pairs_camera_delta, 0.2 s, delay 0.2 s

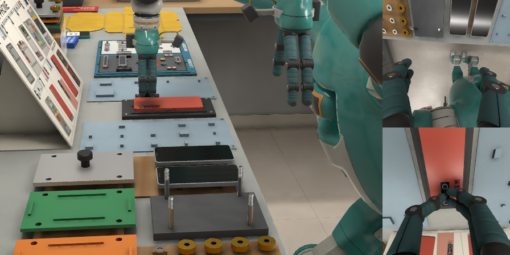R -103 -89 1485, -2 92 38, 9 38 -92, 0, tips 0 -9 145, 12 9 147, -12 9 147. L 159 -76 1050, -1 93 38, -11 -38 92, 126, tips 0 75 145, 12 -74 147, -12 -74 147. Base. Camera 526, 1 -93 -38

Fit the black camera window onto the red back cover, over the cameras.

R: position x=+6 y=+17 z=-20 rotation rx=-0.2 ry=+0.0 rz=+0.0 grip=-1 thumb thumb_x=+0 thumb_y=+6 thumb_z=-2 index index_x=+0 index_y=-4 index_z=-2 middle middle_x=+0 middle_y=-4 middle_z=-2 | L: position x=+0 y=+0 z=+0 | base forward=+0 left=+0 turn_left=+0.0
